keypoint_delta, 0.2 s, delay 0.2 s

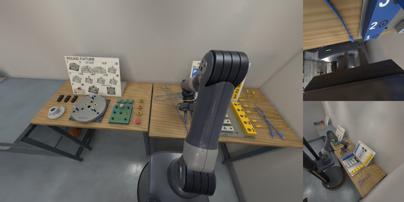R 235 576 303, 8 68 -73, 99 0 11, 30. Base. Camera 662, 0 78 63, 100 0 0

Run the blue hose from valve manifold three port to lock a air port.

R499516501499496497499497496 B500500500
